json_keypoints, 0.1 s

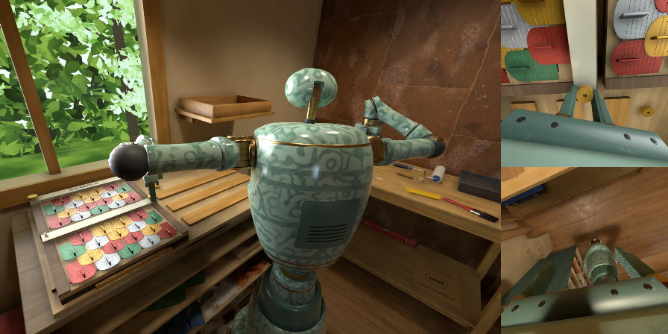R 337 -432 240, 0 1 -100, -86 -50 -1, 110. L 220 554 79, -1 -1 -100, 94 33 -1, 26. Base. Camera -611 336 567, 90 -19 -40, -18 -98 6
{"right": {"points": [336.1, -432.9, 360.1, 392.9, -399.4, 240.6, 280.5, -464.7, 239.6]}, "left": {"points": [220.8, 555.4, 198.7, 242.0, 561.9, 78.5, 198.1, 546.7, 78.9]}, "base": [0.0, 0.0, 0.000]}

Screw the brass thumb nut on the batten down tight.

{"right": {"points": [336.6, -432.2, 360.3, 393.3, -398.7, 240.8, 280.9, -464.0, 239.8]}, "left": {"points": [221.9, 558.0, 199.4, 241.1, 558.0, 79.2, 200.7, 556.7, 79.6]}, "base": [-0.1, 0.1, 0.000]}
